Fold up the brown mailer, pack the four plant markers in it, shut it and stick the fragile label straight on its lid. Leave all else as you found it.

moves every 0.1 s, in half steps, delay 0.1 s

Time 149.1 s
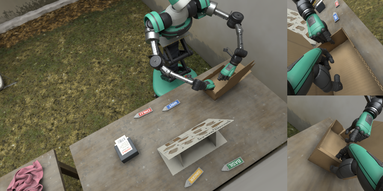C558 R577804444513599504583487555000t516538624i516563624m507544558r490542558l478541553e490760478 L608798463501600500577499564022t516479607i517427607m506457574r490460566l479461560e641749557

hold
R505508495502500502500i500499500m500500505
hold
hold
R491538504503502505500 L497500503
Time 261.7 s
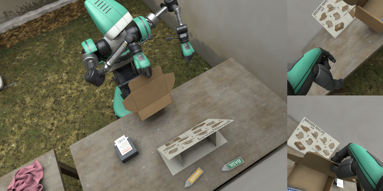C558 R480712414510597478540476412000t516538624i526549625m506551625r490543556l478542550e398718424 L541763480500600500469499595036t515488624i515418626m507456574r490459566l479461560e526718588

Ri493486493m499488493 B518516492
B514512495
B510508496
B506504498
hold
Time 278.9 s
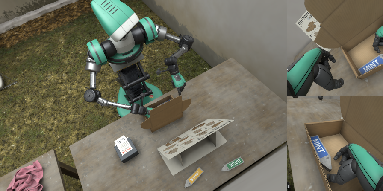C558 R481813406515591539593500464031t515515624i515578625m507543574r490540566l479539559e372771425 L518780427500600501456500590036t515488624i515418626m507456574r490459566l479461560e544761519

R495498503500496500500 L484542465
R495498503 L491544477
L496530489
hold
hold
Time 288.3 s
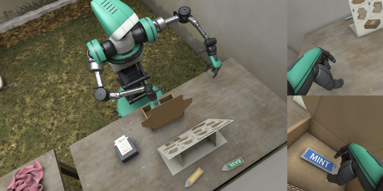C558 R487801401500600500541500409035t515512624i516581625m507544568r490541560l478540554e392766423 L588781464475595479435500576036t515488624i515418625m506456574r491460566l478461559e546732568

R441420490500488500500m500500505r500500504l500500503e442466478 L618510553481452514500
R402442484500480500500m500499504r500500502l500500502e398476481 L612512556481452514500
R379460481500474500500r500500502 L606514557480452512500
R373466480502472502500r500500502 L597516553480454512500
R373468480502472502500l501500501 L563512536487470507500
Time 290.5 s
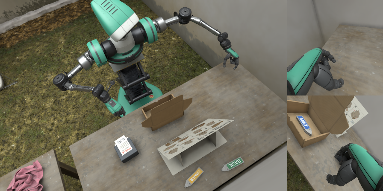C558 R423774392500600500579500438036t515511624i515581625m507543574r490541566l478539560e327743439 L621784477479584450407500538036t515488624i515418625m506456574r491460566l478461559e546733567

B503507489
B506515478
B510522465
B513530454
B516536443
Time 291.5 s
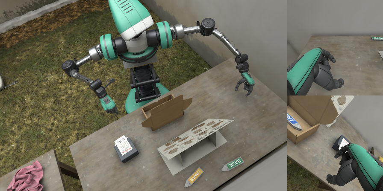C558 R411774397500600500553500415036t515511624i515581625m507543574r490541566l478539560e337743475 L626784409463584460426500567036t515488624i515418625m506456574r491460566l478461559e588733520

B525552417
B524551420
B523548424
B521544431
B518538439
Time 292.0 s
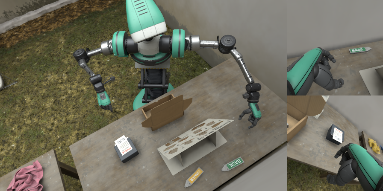C558 R404774404500600500527500404036t515511624i515581625m507543574r490541566l478539560e354743499 L614785357453584472447499585036t515488624i515418625m506456574r491460566l478461559e607733474

B514532449
B511525460
B508519472
R498500502 L498496502 B504511484
hold
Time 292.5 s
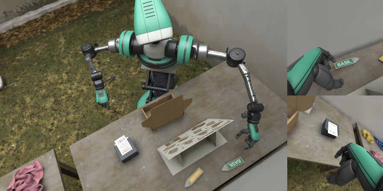C558 R401774408500600500515500401036t515511624i515581625m507543574r490541566l478539560e364743508 L604785334450584478459499591036t515488624i515418625m506456574r491460566l478461559e611733451

hold
hold
hold
hold
hold
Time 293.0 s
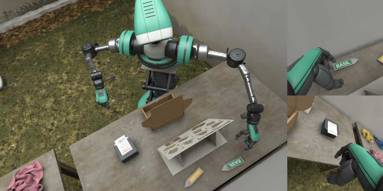C558 R401774408500600500515500401036t515511624i515581625m507543574r490541566l478539560e364743509 L603784334450584478459500591036t515488624i515418625m506456574r491460566l478461559e611733451

hold
hold
hold
hold
L484508463t500497500i500503500
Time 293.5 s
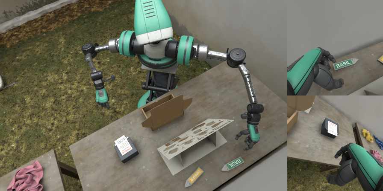C558 R401774408500600500515500401036t515511624i515581625m507543574r490541566l478539560e364743509 L603784334450584478459500591036t515488624i515418625m506456574r491460566l478461559e611733451

L466516428t500495500i500504500
L453524406t501486499i501513499m500500497r500499498l501500498
L456526407500498500500t500499500i500502500m499500500r499500500l501500500
L461534422t500502500m500500501
L469546443l500500501
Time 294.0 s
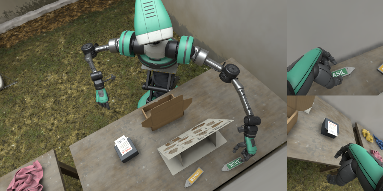C558 R401774408500600500515500401036t515511624i515581625m507543574r490541566l478539560e364743508 L594790314450584478459499591027t515482624i516424625m506456574r490460565l479461559e598752432

L483558469r500500501
L494560489
L500542500
hold
hold
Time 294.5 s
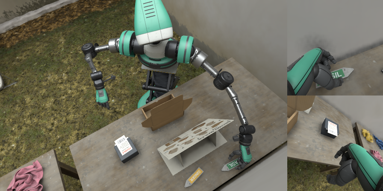C558 R401774408500600500515500401036t515511624i515581625m507543574r490541566l478539560e364743509 L592801311450584478458500591029t515484624i515423625m506456575r490460566l479461559e593757427

hold
L500528500
L500556500
L498566500
L500552500
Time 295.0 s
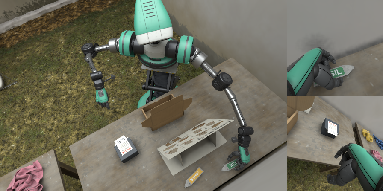C558 R401774408500600500515500401036t515511624i515581625m507543574r490541566l478539560e364743509 L592809310450584477458500591029t515484624i515423625m506456575r490460566l479461559e590760426

L500536502
L500522502
L498518502i499499500
Lt498500500
hold
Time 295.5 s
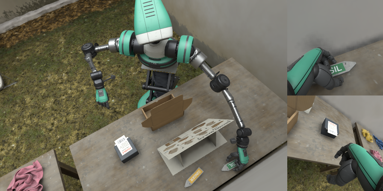C558 R401774409500600500515500401036t515511624i515581625m507543574r490541566l478539560e364743509 L592813311450583476458501591029t516484624i516423625m506456575r490460566l479461559e588761425

hold
L498512500t497501501
L498508500i498499500
L500506500t497501501
Li499500500
hold
Lt497502500
L498508500t498497499i500503500
Lt499495499i501505500
hold
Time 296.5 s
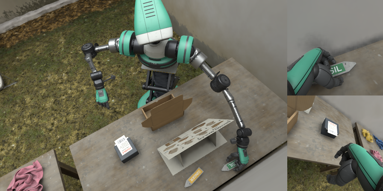C558 R401774408500600500515500401036t515511624i515581625m507543574r490541566l478539560e364743508 L592813310450583477458500591028t516482624i515423625m506456575r490460566l479461559e588761425

Lt499495500i500505500
Li500505500
Lt499496500
Lt499495500i500501500
Li500499500
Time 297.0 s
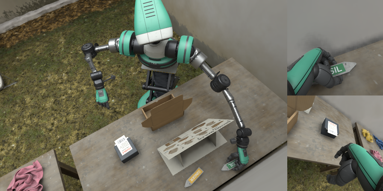C558 R401774408500600500515500401036t515511624i515581625m507543574r490541566l478539560e364743509 L592813311450583477458500591022t516479625i515427626m506456575r490460566l479461559e588761425

Lt499495500
Lt499494500
hold
Lt499492498i500508499m500500499
Lt500478493i502522494m500500497r500500497l500500498
Lt502465486i504535487
Lt503464485i505537485m500500497r500500497l501500497
Lt503464485m500500497r500500497
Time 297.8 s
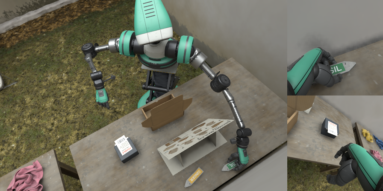C558 R401774408500600500515500401036t515511624i515581625m507543574r490541566l478539560e364743509 L592813310450583476458501591017t516474624i514427625m506456572r490460564l478461558e588761425

Lm500500497l501499497
Lm500500497r500500497
Lm500500497r500500497l500500498
L498502500m500500497l500500498
L497490503m500500497r500499497l500499498
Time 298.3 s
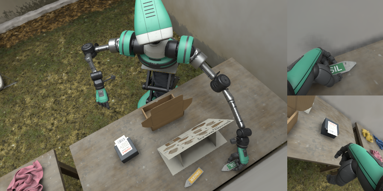C558 R401774408500600500515500401036t515511624i515581625m507543574r490541566l478539560e364743509 L592813310450584477458500591016t517473624i517427625m507456567r490460559l479460554e588761425

L497470505e523482513
L497436507t502468487i503535487m500500497l500499498
L495410507t503474491i502529491m500499498r500499499
L487390505t503477492i500526492m500499498l500499499
L478382501500502498500t505473490i500529490r500499499
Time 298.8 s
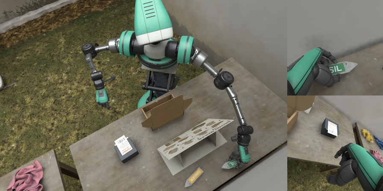C558 R401774408500600500515500401036t515511624i515581625m507543574r490541566l478539560e364743508 L591800312450584477458500591017t515473624i518427625m507456563r490459557l478459551e596755430

L467376499500504498500t505469488i504533488r500499499
L460372496t504466486i506535487r499498499
L458370495502504500500t503464485i505537485
L456370495502504500500
L449374503502506500500t506465485
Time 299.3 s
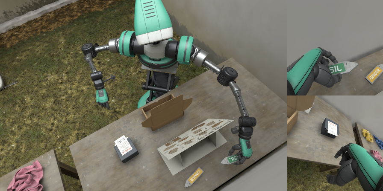C558 R401774408500600500515500401036t515511624i515581625m507543574r490541566l478539560e364743508 L582768312451585479461500592017t515474624i516427625m507455562r490457556l478458551e595746427

L441380513502506498500e488464484
L427394530500506498500
L416410547499506496500
L405434561502508498500t501465485
L399452571502508498500
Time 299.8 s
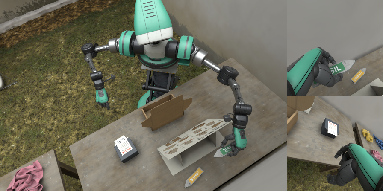C558 R401774408500600500515500401036t515511624i515581625m507543574r490541566l478539560e364743508 L564742319452586481465501594017t519473624i514428625m507455562r490457556l478458551e595740426

L396466578502508498500
L395472582502508498500
L395476582502510498500e505492505
L395476582503510497500t500465485
L395476582503510497500
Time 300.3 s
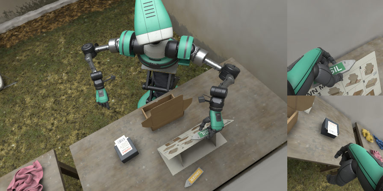C558 R401774408500600500515500401036t515511624i515581625m507543574r490541566l478539560e364743508 L539734340454587485471501596017t519473624i514428625m507455562r490457556l478458551e598739428

L393474582503508497500
L393474582502508498500
L393476582502510498500
L393476582502510498500e452486457
L393474582503510497500t500465485i507537485e440480451
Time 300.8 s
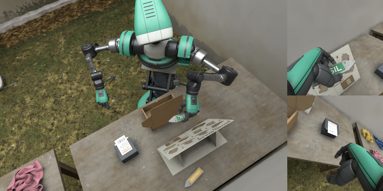C558 R401774408500600500515500401036t515511624i515581625m507543574r490541566l478539560e364743508 L513728361455589489478501597017t518473624i514428625m507455562r490457556l478458551e589737419

L393474584503508497500e430474450
L393480584503508497500e436458459
L398496585501506496500e447440472
L408518585501502494500e460434484
L433558578503496493500e474450493
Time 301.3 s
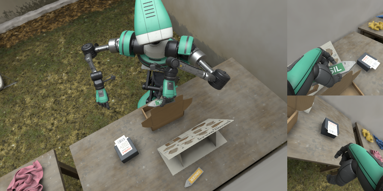C558 R401775408500600500515500401036t515511624i515581625m507543574r490541566l478539560e364743508 L487725383458591492483501599017t516473624i514427625m507455562r490457556l478458551e574725411

L460594564505490493500e480484494
L491620545505486493500e497520495
L509626531503484493500e508520500
L518630525503482493500e506524501
L520628524503482493500e502532498
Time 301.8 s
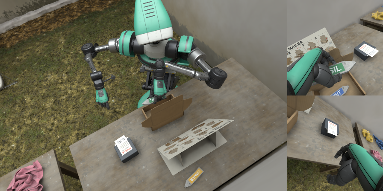C558 R401775408500600500515500401036t515511624i515581625m507543574r490541566l478539560e364743508 L482751396465593490472500596017t516473624i514427625m507455562r490457556l478458551e573726410

L520630524504482491500e490546492
L517628523504484491500e486550491
L514622517503486493500e486552493
L511614512501490496500e489552498
L506606509e492546500
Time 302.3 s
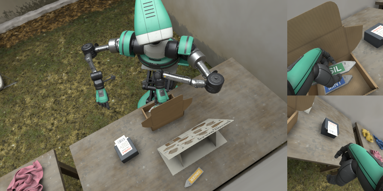C558 R401774408500600500515500401036t515511624i515581625m507543574r490541566l478539560e364743509 L486784401473595488459500591017t515473624i514427625m507455562r490457556l478458551e570739409

L503594505e492538502
L500558502
L500522500
hold
hold
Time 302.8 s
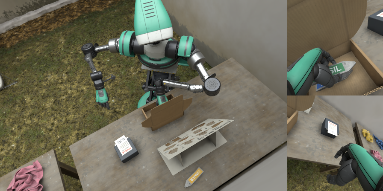C558 R401774408500600500515500401036t515511624i515581625m507543574r490541566l478539560e364743508 L487800402473596488458500591017t515473624i514427625m507455562r490457556l478458551e570744409

L503508505t501468488i506535487
L508518509t501473491i506530490
L508522509t501476492i504527491
L506520507498500500500t504478494i500525493
L503520503498500502500t506480494i499522493
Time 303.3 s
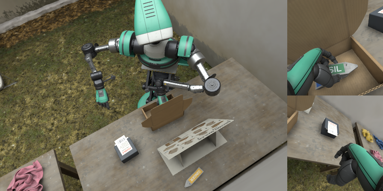C558 R401774408500600500515500401036t515511624i515581625m507543574r490541566l478539560e364743508 L488803403473596488458500591018t511474624i518428625m507455562r490457556l478458551e570747409

L503520503499500504500i501521494
L502518502t505480495i501519495
L502516502498500502500t503481495
L502510500i501518495
Lt502482495
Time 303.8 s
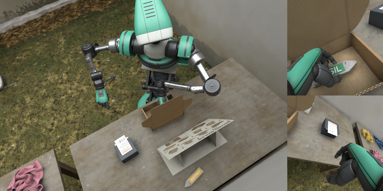C558 R401774408500600500515500401036t515511624i515581625m507543574r490541566l478539560e364743508 L488808404471595486457500591019t516475624i516428625m507455562r490457556l478458551e572749410

L500504500500500500500
Li502517496
hold
R491498498500504498500 Lt501487497i501513497
R449498482500518490500 Lt500496499i500504499
R403498468500534480500 L500502500t500501500i500499500
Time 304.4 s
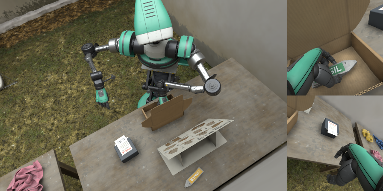C558 R400774408501600500513499401036t515511624i515581625m507543574r490541566l478539560e364743509 L488808404470594486458500591019t516476624i515428625m507455562r490457556l478458551e572749411

R377496459500544473500 L500500500t500501500i500499500
R372496458498548474500 L500492500t500502500i500498500
R374496457497548474500 L500474500t500502500i500498500
R375496459495548475500 L500454500t500507500i500495500m500500502r500501501l500501501e501474496
R375496459491546475500 L500426500t500510500i500492500m500501506r500501502l500500503e503462495
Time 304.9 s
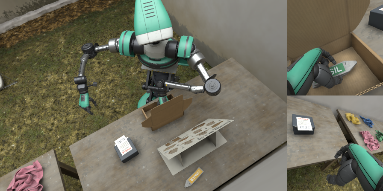C558 R369773398523597494474500403036t515511624i515581625m507543574r490541566l478539560e364744508 L488805403470595486457500590024t516479624i515425625m507455563r490457556l478458551e572747410

R375496459489546478500 L497400497500502498500i500494500m500502507r500502506l500501504e503452495
R375496459487548478500 L492382491501510494500t499505500m500501507r500501504l501503504e503444495
R375494461485548479500 L487376488504516491500m500500506r500501507l501502505e499438496
R377498461483548479500 L484374485504520489500e500436498
R386496463484546483500 L482370483504522489500r500501503e494426501
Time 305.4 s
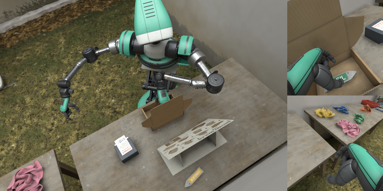C558 R338772388537589471438500421036t515511624i515581625m507543574r490541566l478539560e365748498 L487778402474596489465501594036t515489624i515418625m507457573r490459563l478461557e572732409

R427498475490530490500 L483370485504524489500r500500502l501500502e493416508
R471498490 L484370485504524489500e494424509
Re500498498 L492370481504524489500e500422518
L503374477504524489500e507436521
L522378467502528491500m500500501e522456526
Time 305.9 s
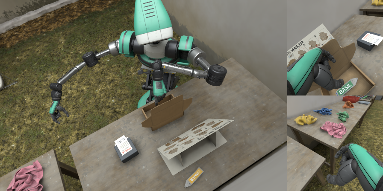C558 R325772384537584460426500433036t515511624i515581625m507543574r490541566l478539560e366749493 L484746398482598497485500599036t515489624i515418625m507456574r490459566l479461560e572713413

L542388458501532494500
L565402449501534494500
L582424446501536494500
L597462445499540494500
R500500500 L602504450496546493500
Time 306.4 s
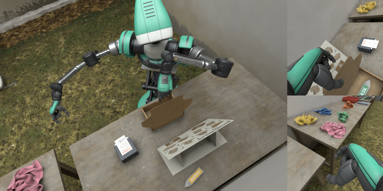C558 R325772384536584460426500433036t515511624i515581625m507543574r490541566l478539560e366749493 L497721386488599502514500599036t515489624i515418625m506456575r490459566l479461560e584714420

L596552459496546491500
L584586470496542491500
L575604478496538491500
L570606483496538491500
L570608483496538491500
